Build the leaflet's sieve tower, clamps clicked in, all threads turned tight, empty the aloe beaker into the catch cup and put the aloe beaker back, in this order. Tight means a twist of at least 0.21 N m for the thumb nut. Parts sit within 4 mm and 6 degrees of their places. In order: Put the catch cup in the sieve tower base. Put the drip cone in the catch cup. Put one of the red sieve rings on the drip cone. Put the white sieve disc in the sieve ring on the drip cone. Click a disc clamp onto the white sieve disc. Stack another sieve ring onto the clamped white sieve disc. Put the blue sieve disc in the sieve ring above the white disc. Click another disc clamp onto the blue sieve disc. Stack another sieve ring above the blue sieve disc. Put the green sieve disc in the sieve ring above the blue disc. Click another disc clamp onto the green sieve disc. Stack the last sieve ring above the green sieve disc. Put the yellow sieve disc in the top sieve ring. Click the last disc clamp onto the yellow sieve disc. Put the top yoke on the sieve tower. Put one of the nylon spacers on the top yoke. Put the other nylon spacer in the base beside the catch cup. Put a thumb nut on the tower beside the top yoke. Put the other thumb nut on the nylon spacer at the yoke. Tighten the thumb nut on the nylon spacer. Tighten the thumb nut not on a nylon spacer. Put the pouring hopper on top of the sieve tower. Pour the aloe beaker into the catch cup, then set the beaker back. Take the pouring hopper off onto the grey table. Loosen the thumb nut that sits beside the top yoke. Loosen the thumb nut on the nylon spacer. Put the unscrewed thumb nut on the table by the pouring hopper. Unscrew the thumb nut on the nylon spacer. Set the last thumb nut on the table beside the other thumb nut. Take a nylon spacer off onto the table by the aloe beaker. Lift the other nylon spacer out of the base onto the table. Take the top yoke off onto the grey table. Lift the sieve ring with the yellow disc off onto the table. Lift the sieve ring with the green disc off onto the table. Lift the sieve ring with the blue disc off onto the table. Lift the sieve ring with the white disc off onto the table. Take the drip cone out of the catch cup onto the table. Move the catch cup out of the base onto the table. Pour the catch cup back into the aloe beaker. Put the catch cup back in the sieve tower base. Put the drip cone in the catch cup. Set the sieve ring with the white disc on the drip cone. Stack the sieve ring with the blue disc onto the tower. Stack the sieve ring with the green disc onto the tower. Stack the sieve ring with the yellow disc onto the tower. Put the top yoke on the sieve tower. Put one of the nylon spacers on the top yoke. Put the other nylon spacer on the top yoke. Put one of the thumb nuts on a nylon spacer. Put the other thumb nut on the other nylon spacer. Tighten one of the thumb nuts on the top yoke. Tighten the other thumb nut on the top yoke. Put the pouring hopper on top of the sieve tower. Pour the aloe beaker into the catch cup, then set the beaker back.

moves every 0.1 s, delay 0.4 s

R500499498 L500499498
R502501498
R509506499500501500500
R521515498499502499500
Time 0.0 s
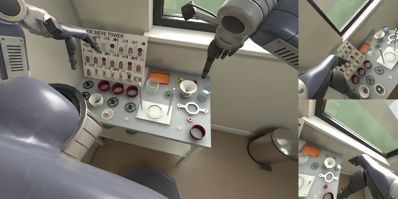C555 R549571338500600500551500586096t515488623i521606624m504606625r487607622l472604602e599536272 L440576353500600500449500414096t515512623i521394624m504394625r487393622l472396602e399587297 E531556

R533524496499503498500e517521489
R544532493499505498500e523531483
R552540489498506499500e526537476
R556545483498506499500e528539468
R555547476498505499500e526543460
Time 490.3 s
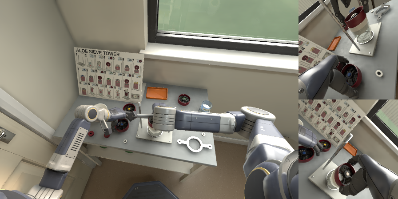C551 R507635331500600500503500600069t515504624i523589625m506588625r490543556l478542551e584594305 L460659337500600500424500435092t515506624i524400625m506400625r490459566l478461559e417624250 E495552

R500498499t500498500i500502500m500502500 Lt500499500i500501500m500501500
R500494499t500497500i500504500m500504500 Lt500495500i499502500m500502500r500500499l501500499
R500484499t500496500i500505500m500504500 Lt500489501i499504501m500504500r500500497l501500497
R501476500t500491500i500509500m500510500r500499502l500500503e498490508 Lt500487500i499507500m500507499
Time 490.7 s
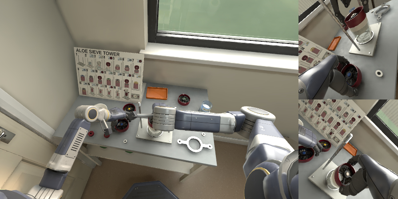C551 R507635331500600500503500600071t515503624i523589625m506588625r490543556l478542551e584594305 L460659337500600500424500435076t515499625i524409625m506407625r490459566l478461559e417624250 E495552

R507477508t500493500r500498506l500499503 L500498499t500489500i500507500r500500497
R514483517r500499504l501498506 L501495499r500500497l501499498
R523492528r500499503l500499504 L503487496500499500500m500505500l501499498
R530499536r500500502l500500503 L505478490500498500500i500505500r500500497l500499498
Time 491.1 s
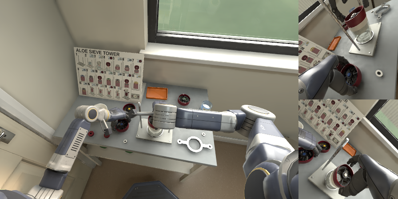C551 R507630331500600500503500600079t515499624i524594625m506593625r490543556l478542551e584593305 L460660337500600500424500435071t515495625i523410626m506410625r490459564l479461558e417624250 E495552

R533505539501499500500l500500502e526492484 L511470480500497500500r500500497l500500498
R534509538r500500502e523493484 L517465470500495501500
R535515535r500500502e519498483 L520463464500494500500t501489500r499499498l500500498
R535521533500499500500r500500502l501500501e515502483 L522463463500494500500
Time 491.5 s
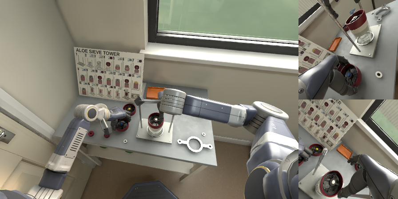C551 R514624341500600499503501600092t515493624i524600625m506600625r490541561l478540557e589589305 L461656336500600500425500434070t515496625i524411625m507410625r491460561l479460555e417624250 E495552

R534526530r500500502e511504484 L524464466499494500500
R533529528501499500500e508505487 L527465470499495500500i499506500r500499499l500499499
R531530529l500499501e504505491 L529470477499496500500
R529529530501499500500r500499501e500505496 L529475485500496500500
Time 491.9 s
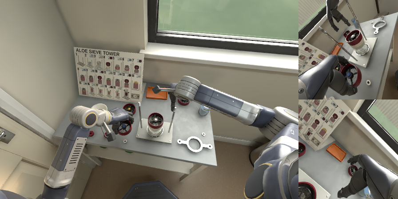C551 R529630357500600500502500600092t515493624i524600625m506600625r490541564l478540558e599586298 L468641324500600501430500428070t515495625i524411625m507410625r490459558l479460553e423626245 E495552

R527528530e497504500 L530479493500496500500r500499499l500499499
R525526527e495503504 L532483501499496500500
R518519520 L535488512499495500500
R511512513 L537493521500495499500
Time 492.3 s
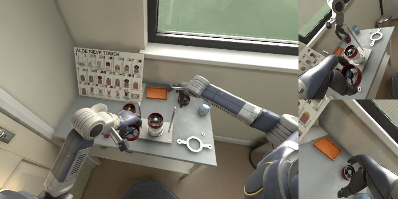C551 R543643371500600500500500600092t515493624i524600625m506600625r490541565l479539559e602588292 L480627313499600500436500423070t515495625i524411625m507410625r490458557l478459552e424626249 E495552

R505505506 L534500530501495499500
L527507536501495499500
L518508530500496499500
L510506520
